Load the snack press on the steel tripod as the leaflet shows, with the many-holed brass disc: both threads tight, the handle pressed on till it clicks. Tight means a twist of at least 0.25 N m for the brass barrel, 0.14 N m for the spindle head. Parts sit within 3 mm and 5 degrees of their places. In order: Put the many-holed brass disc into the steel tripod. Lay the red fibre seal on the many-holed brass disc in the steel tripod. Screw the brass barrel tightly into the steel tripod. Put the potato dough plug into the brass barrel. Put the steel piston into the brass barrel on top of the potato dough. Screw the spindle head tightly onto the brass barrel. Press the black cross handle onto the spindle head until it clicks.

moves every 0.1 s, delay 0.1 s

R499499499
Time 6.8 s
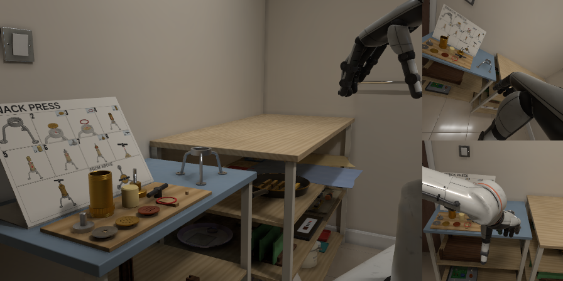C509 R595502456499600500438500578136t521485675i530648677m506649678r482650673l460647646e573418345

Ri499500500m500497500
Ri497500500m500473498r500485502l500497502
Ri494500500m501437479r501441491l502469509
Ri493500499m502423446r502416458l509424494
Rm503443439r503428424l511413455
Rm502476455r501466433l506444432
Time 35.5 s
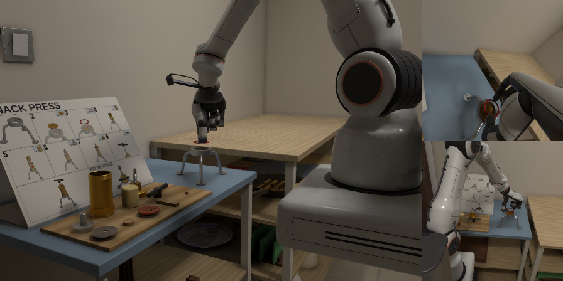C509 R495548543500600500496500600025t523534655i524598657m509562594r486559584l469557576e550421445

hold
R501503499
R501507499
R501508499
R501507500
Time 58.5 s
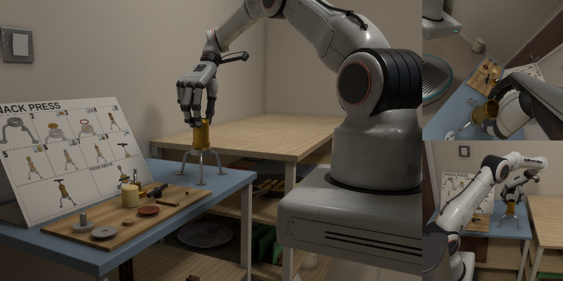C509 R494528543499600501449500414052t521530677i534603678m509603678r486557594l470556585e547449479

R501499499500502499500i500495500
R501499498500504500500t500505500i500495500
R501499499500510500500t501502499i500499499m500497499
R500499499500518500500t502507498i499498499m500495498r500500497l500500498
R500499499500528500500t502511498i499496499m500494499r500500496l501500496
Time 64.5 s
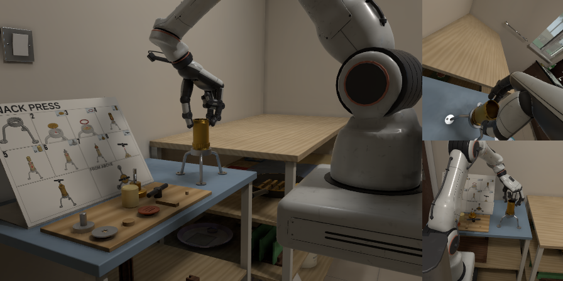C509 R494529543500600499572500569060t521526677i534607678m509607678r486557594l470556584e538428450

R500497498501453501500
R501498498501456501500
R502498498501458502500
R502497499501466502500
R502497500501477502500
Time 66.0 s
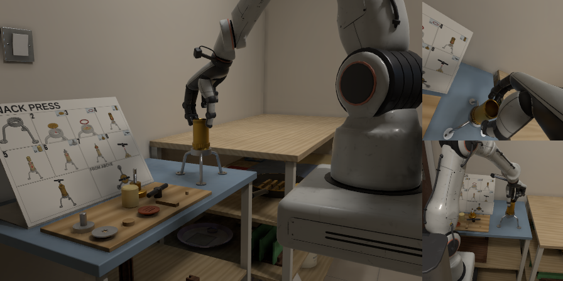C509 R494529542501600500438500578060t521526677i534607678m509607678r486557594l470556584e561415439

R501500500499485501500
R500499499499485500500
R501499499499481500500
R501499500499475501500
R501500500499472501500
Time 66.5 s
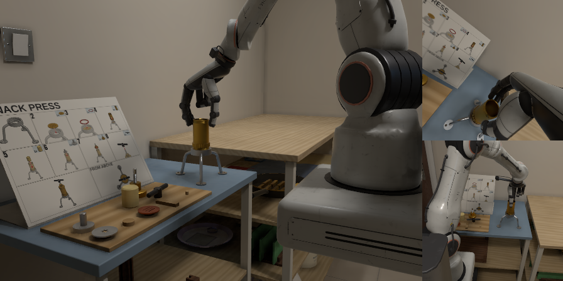C509 R494529542501600500416501553060t521526677i534607678m509607678r486557594l470556584e561417444

R501500500499470501500
R501500499499463501500
R501500500499457501500
R501500500498454500500
R501500499498453500500
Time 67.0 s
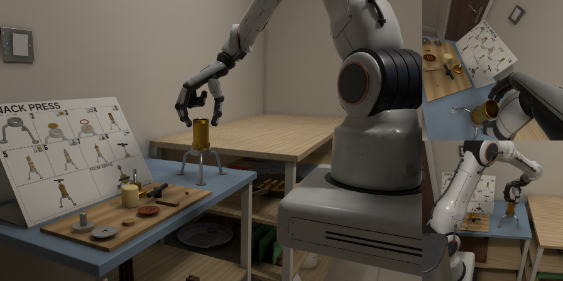C509 R494529542500600502401500487060t521526677i534607678m509607678r486557594l470556584e559425459

R502501499498454499500
R502501500498458499500
R501500499498464499500
R500500499498472498500t500503500i500498500m500498500
R500500499498482498500t500506500i500495500m500495500
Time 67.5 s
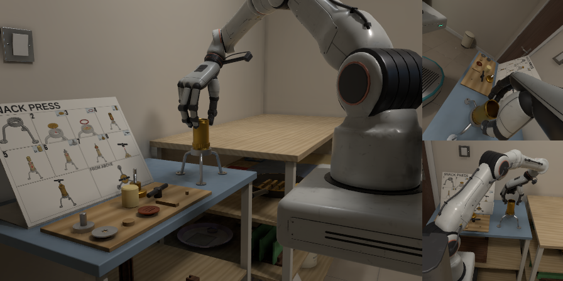C509 R494529542498600502439500421060t521526677i534607678m509607678r486557594l470556584e550443476

R500501499498490498500i500495500
R501500499499496498500t500505500i500495500m500495500
Rt500504500i500495500m500495500
R501499498500502499500t500504500i500495500m500499500
R501499498500505500500t500499500i500495500
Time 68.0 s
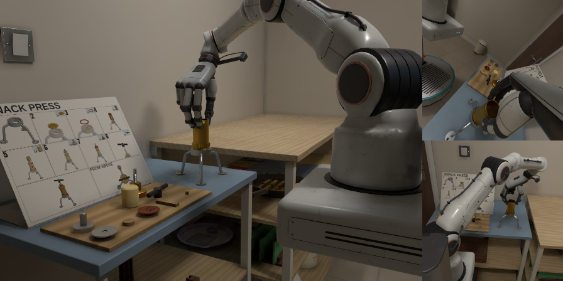C509 R494529542500600500450500413047t521532677i534599678m509601678r486557594l470556584e547450480

R501499499500512500500t501504499i500499499m500498499
R501499499500521500500t501508498i499498499m500495499r500500497l501500498
R501499499500532501500t501513497i499497499m500493498r500500496l501500496
R500498499501541501500i499495499r500500496
R500497499502546501500r500500496l501501496
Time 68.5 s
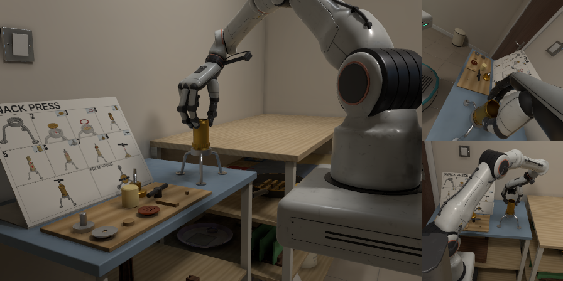C509 R494529542501600499421500439044t521534676i534598678m509601678r486557591l470556582e551442476

R500497499502547501500r500500496l501501496
R501497500502547501500t500510498r500501496
R501497500502546501500r500501496l500501497
R501497500503542500500r500501496l500501497
R501497500503534500500
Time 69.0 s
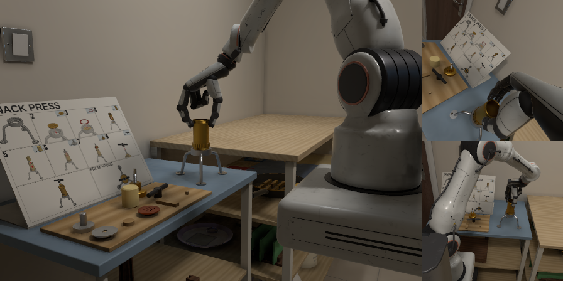C509 R494530542500600497402501522044t522534676i534598678m509600678r486558585l470557576e560423456

R501497500503528500500r500501496l500501497
R501497500502526500500
R502497500502523499500
R502497500502519499500t499510498r499502499l500501499
R502497501502515499500
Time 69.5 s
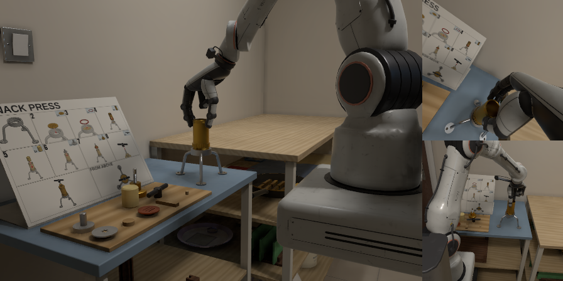C509 R494530542500600498426501567044t523534676i534598678m509601678r486559581l469559573e561417443

R501496501501514499500
R501496500501515500500t498510498r500502499
R501496500501515500500
R501496500501515499500
R501497500501515499500
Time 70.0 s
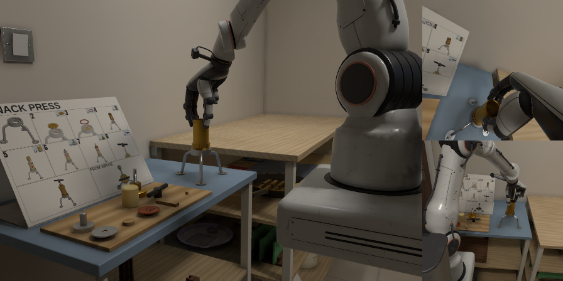C509 R494530542499600499448500585044t522534676i534598678m509601678r486561579l469560572e561415439

R501496500500515500500
R501496500500515500500
R501497500500516499500
R501497500500516499500
R501497500500520499500
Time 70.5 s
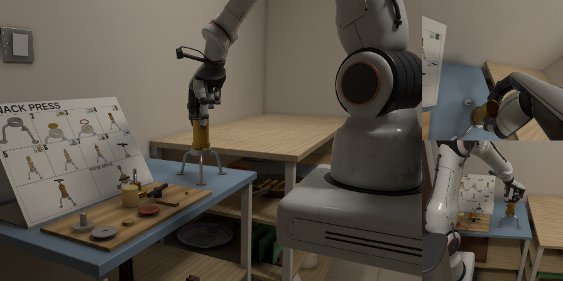C509 R494530542499600499475501597044t522534676i534598678m509601678r486561579l469560572e559415438

R501497499500526499500
R501497500501531499500
R501497500501537499500
R501498500500543499500
R501498500499546498500
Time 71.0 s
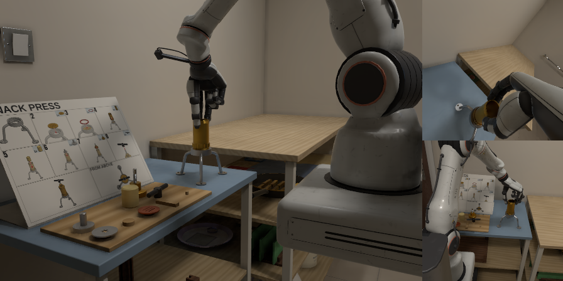C509 R494529543498600500532500595044t522534676i534598678m509600678r486561579l469560572e551418440

R502498500499547498500
R502499500499547499500
R502499499499546499500
R502499499499543499500
R502499499498539499500
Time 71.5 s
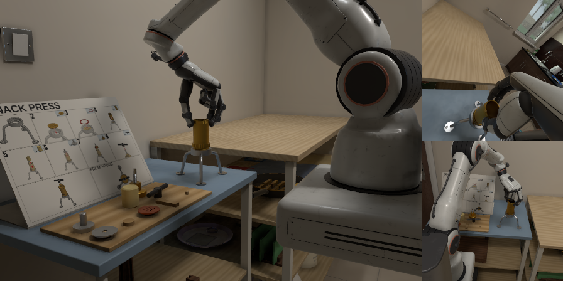C509 R494529543500600501594500534044t521533676i534597678m509600678r486561579l469560572e535432454

R502499499498532500500t500507499i500498500m500497499
R502500499498519500500t500501500i500499500m500499500
R502499498499508501500t501499500i500501500m500501500
R501500498499503501500t500499500i500502500m500502500
Rt500499500i500503500m500503500
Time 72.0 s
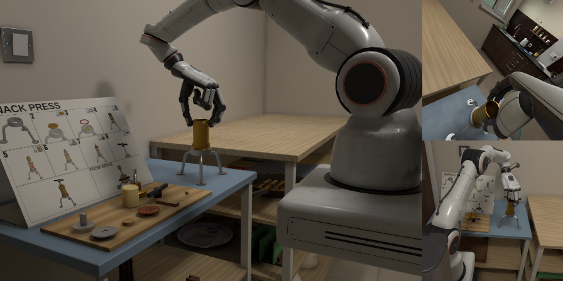C509 R494529543500600501600500494047t521531677i534598678m509601678r486561579l469560572e528445464

Rt500498500i500503500m500503500
Rt500494500i500506500m500505500r500498503l501498503
R501499499t500495500r500496505l500498504
Rt500497500i499504500r500497510l501497508
R501499499500497500500l500499505
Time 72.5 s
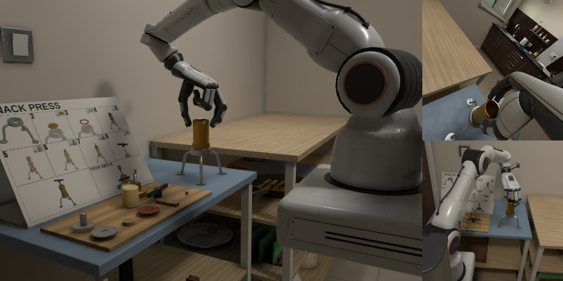C509 R494529543499600500600501494059t521526677i534605678m509606678r486558583l469558575e528446465

R501499500500490500500r500499505
R500498499500480500500i500501500r500500503l500500502
R500498499500467500500r500500503l501500502
R500498498501458500500r500500503l501500502
R499497497501454501500l501500502
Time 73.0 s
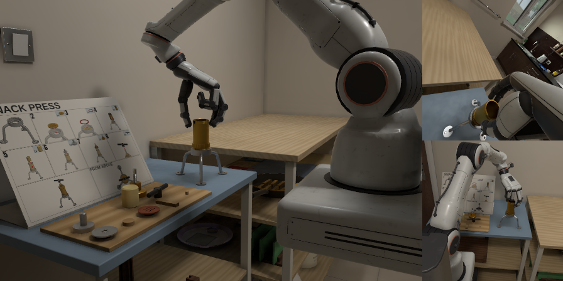C509 R494530543500600499595500532060t521526677i533607678m509607678r486557592l469556581e531438459

R499497498501453501500r500500502l500500502
R500498498501453500500r500500501
R501498498501453501500l500499501
R501498498501454501500l501499501
R501498497501457502500
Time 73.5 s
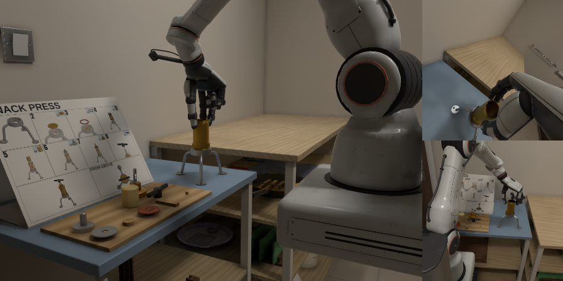C509 R494530543501600499534501594060t521526677i533607678m509607678r486557594l469556584e547421443

R501498498500461502500
R502497499501471501500
R502497500501481502500
R501499499500484502500
R501499500500485501500
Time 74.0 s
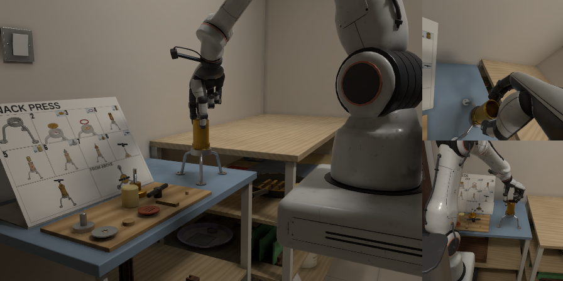C509 R494529542501600499477501597060t521526677i533607678m509607678r486557594l470556584e557416438

R502499500500485501500
R502498500500485501500
R502498500500485501500
R502499500500485501500
R502500500500485501500
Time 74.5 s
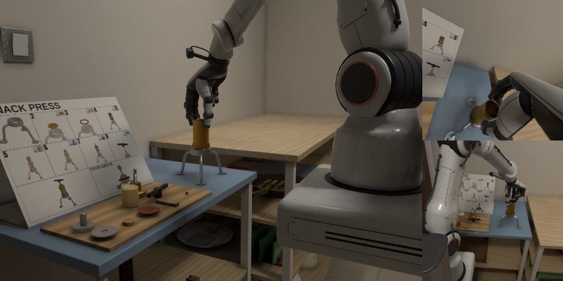C509 R494529542501600500450501586060t521526677i533607678m509607678r486557594l470556584e560415438

R501499500500486500500
R501499500500486500500
R501500500499485501500
R501500500499482501500
R501499499499479501500
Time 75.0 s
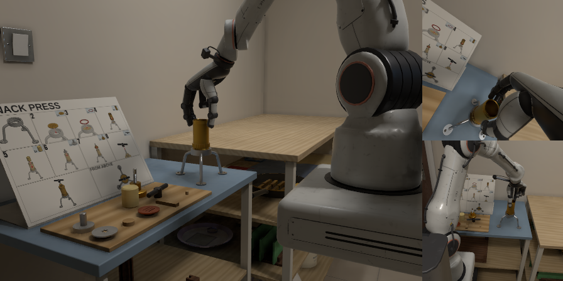C509 R494529542501600500427501568060t521526677i533607678m509607678r486557594l470556584e561416442

R501499499500477501500
R501500499499474501500
R501500499499468501500
R502500500499461500500
R501500499498457500500
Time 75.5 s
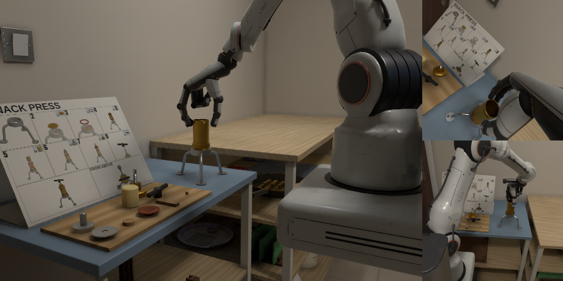C509 R494529542500600501402500522060t521526677i533607678m509607678r486557594l470556584e561420451

R501501499498454500500
R502501499498454500500
R502501500498454499500
R501500499497463499500
R501501499497475498500
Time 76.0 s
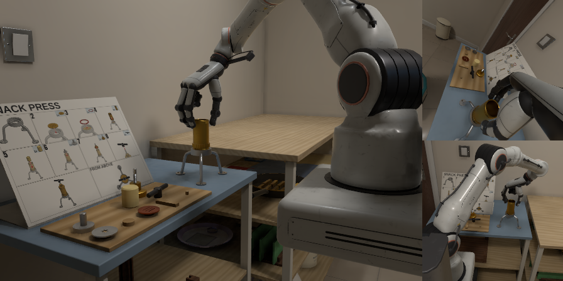C509 R494529542499600502420500440060t521526677i533607678m509607678r486557594l470556584e554436471

R501500499498479498500
R501500498499478499500t500502500i500499500m500499500
R501500498499482499500t500506500i500495500m500495500
R501500498499489498500
R501500499499495498500t500505500i500495500m500495500
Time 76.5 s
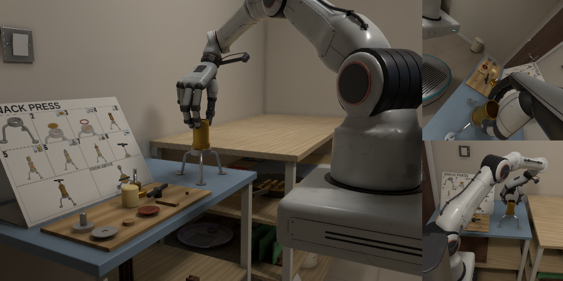C509 R494529542498600501448500415054t521529677i533604678m509604678r486557594l470556584e548448479

Rt500504500i500495500m500495500
R501499499500501499500t500504500i500495500m500499500
R501499499500503499500t500500499i500495500
R501499499500511500500t500502499i500499500m500498499
R501499499500520500500t501506499i500498500m500495499r500500498l500500499
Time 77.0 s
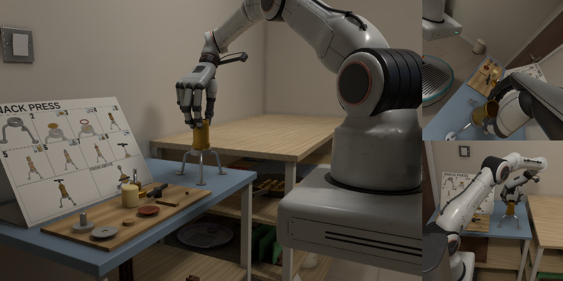C509 R494529542500600500447500415047t521532677i534598678m509602678r486557594l470556584e547450480

R501499499500530500500t501511498i499497499m500493498r500500496l501500496
R500498499501539501500t501512498i499495499r500500496
R500498499502545501500m500493498r500500496l501501496
R501498499502547501500r500500496l501501496
R501498499502548501500r500500496
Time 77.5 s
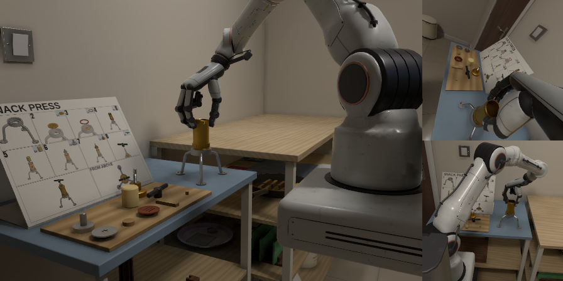C509 R494530542501600498406501467044t522534676i534598678m509601678r486557589l470556580e555435469

R501497500502546501500r500501496l500501497
R501497500502543501500r500501496l500501497
R501497500503536501500
R501497500503530500500r499501496l500501497
R501497500502526499500
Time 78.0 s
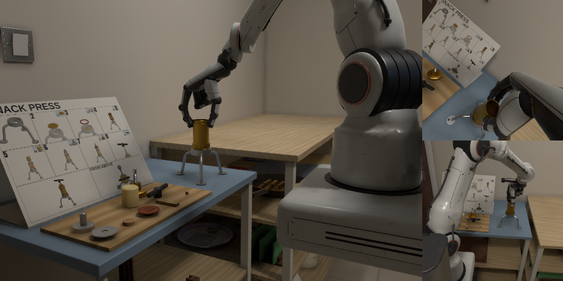C509 R494530542499600498410500543044t522534676i534599678m509601678r486558583l470558575e561420450

R501497500502523499500
R501497500502519500500i499494498r500502498l500501499
R502497500502516500500
R501497501501515499500
R501497500501514499500t499510498i499494499r499502499
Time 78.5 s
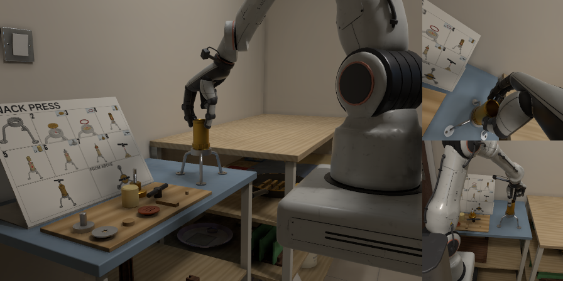C509 R494530542499600499433500574044t523534676i534599678m509601678r486560580l469559573e561416442

R501497500501514500500
R501497500501514500500
R501497500500515500500
R501497500500515500500
R500497500501516499500
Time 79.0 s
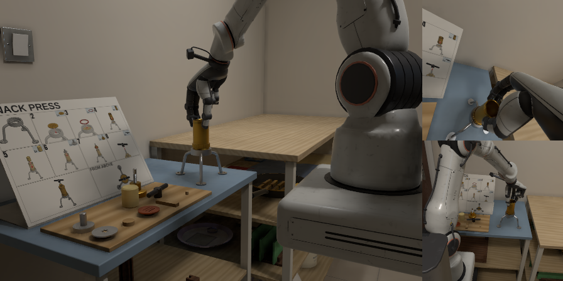C509 R494530542499600499456501590044t523534676i534598678m509600678r485561580l469559572e560415439

R500497499501516499500
R501497499500516500500
R501497500500518500500
R501498500500524499500
R501497500500529499500
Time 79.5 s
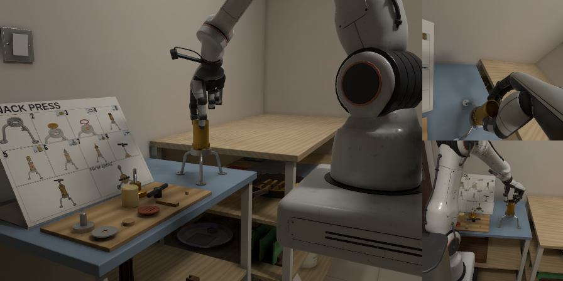C509 R494530542499600499488501599044t522534676i534598678m509600678r485561580l469559572e557416438

R501498500500535499500
R501498500500542499500
R501498500500546498500
R501498500500547498500
R501499500499547499500
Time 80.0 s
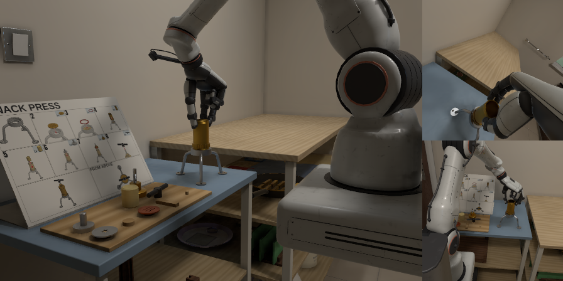C509 R494530543499600500560500580044t522533677i534598678m509600678r485561580l469559572e546421444

R502499500499546499500
R502499500499544499500
R502499499498540500500
R502499499498534500500t500509498i500497499m500496499
R501499499498522500500t500503500i500499500m500499500
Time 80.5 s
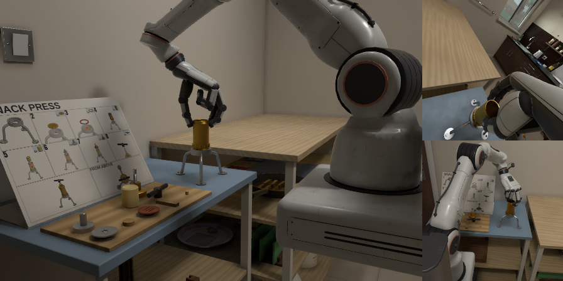C509 R494530543500600501599500511045t521532677i534597678m509599678r485561580l469559572e531439459

R501499499499511500500t500499500i500501500m500501500
R501499499499504501500i500501500m500501500
R501500499t501498500i500502500m500502500
R501500499499500500500t501498500i500503500m500503500
Rt500495500i500507500m500506500r500499502l500499502
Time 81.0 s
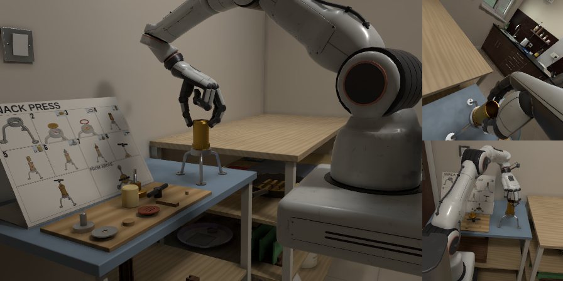C509 R494529543500600500600500495049t521530677i534599678m509601678r485561580l469559572e528445464

Rt500495500i500507500r500500505l500500504
Rt500497500r500498505l500498505
R501499499500498500500r500497509l501497508
R501499499500491500500
R500499499500482500500r500501505l501500504
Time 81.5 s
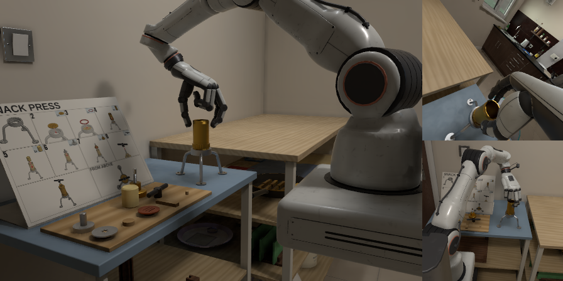C509 R494530543500600499600500497060t521526677i534607678m509607678r486558588l469556580e528445464

R500498499500470500500r500500503l501500502
R500498498500460501500r500500503l501500502
R500497497501454501500r500499502
R500497498501453501500r500499502l501499501
R499498498501453501500
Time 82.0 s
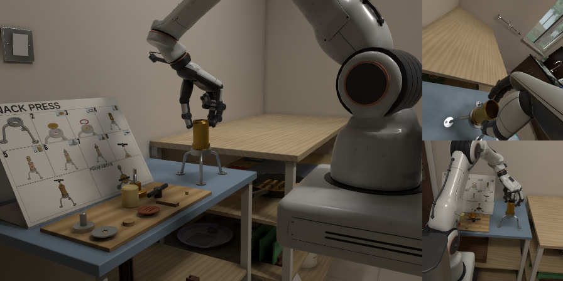C509 R494530543500600499579501561060t521526677i534607678m509607678r486558593l470556584e536430452

R500498498501452501500
R501498497501454501500
R501497498501457501500
R501498499501461502500
R502498499501470502500
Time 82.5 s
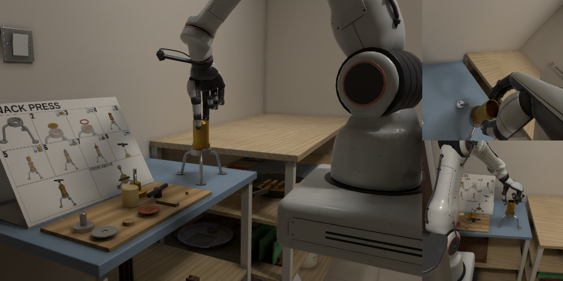C509 R494530542501600499505501600060t521526677i534607678m509607678r486557594l470555584e552418440

R502498499501480502500
R501498500500484501500
R501498500500485501500
R502498500500485501500
R502499500500485501500
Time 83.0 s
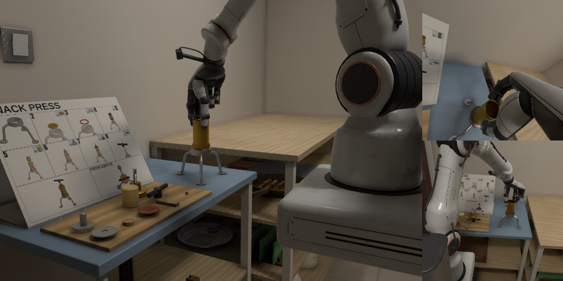C509 R494530542501600500467501594060t521526677i534607678m509607678r486557594l470555584e558415438

R502499500500486501500
R502499500500485501500
R502499500500485501500
R501499500500485501500
R501499500499486501500
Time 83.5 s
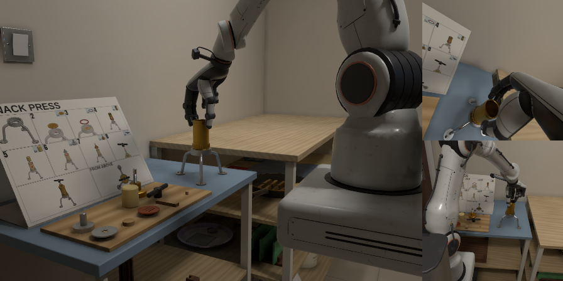C509 R494530542501600500441500581060t521526677i534607678m509607678r486557594l470555584e561415439

R501499500499486500500
R501500500499483500500
R501500499499479501500
R501499500500477501500
R501499499500476501500
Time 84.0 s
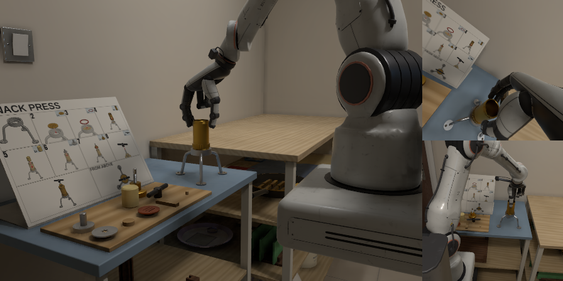C509 R494530542501600500417501556060t521526677i534607678m509607678r486557594l470555584e561417444

R501499499499470501500
R501500500498463501500
R501500500498457501500
R501500500498454500500
R501500499498453500500
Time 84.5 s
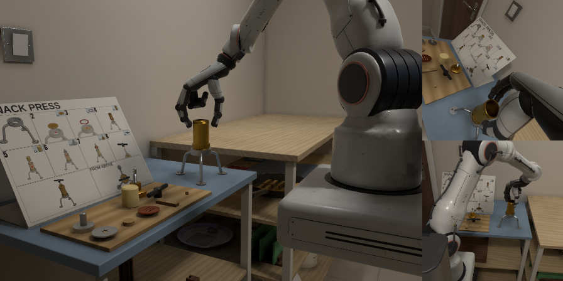C509 R494529542500600501400500492060t522526677i534607678m509607678r486557594l470555584e559424458

R501501499498453500500
R501501499498460499500
R501500499498472499500
R501500499498479499500
R501500499498479498500
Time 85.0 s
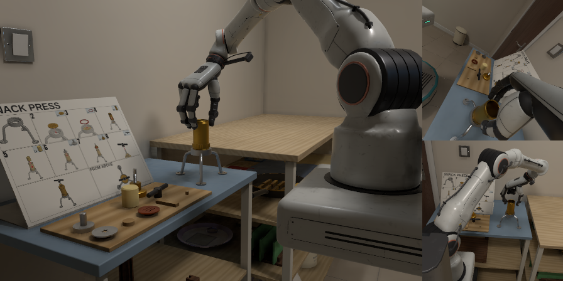C509 R494529542499600501430500429060t522526677i534607678m509607678r486557594l470555584e552441475

R500500499499480498500t500506500i500495500m500494500
R500500499499486499500
R501499498499493499500i500495500m500494500
Rt500505500i500495500m500494500
R501499499499501499500t500504500i500495500m500499500
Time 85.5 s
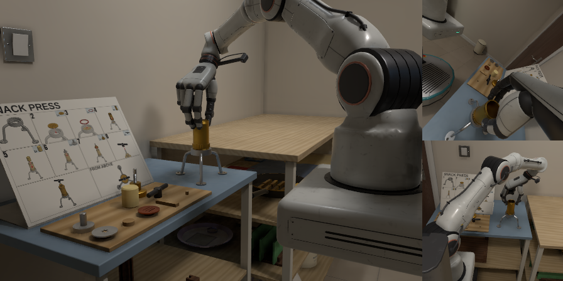C509 R494529542499600500451500413049t522531677i534601678m509601678r486557594l470555584e547450480

R501499499500503499500t499500500i500495500
R501500499500508500500i500495500
R500499499500517500500t501509498i499496499m499493498r500500499
R501499499500527500500t502520496i498494498m499489497r500500496l500501497
R501499499501536500500t502527493i498489496m499485495l501500496
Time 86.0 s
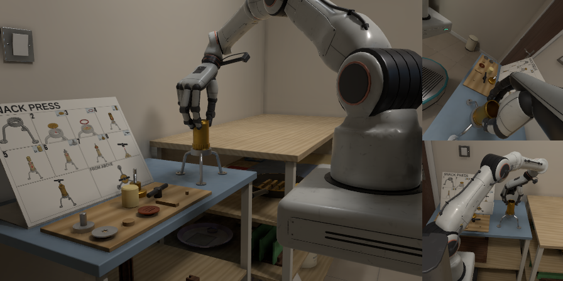C509 R494530542501600499435500424045t521533677i534597678m509600678r486557594l470555584e549447479

R501498499502543501500i498488497r500500496l501501496
R500498500502546501500r500500496l501501496
R500497500502547501500t501524494r500500496
R501497500502547501500r500501496l500501497
R501497500503546501500t500524494r500501496l500501497
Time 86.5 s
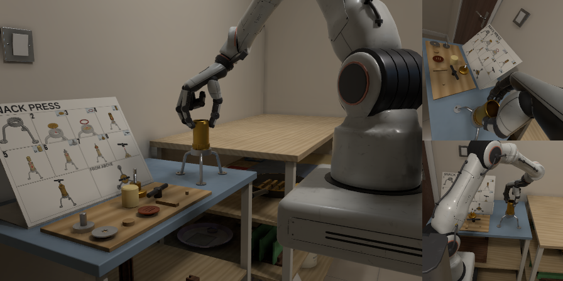C509 R494530542501600498400501496042t522535676i534597678m509600678r486557587l470557578e558428463

R502497501503538500500
R502497501503530500500r500501496l500501497
R502497501503527500500
R502497501502525499500
R502497501502520499500t499524494r499502498l500501498
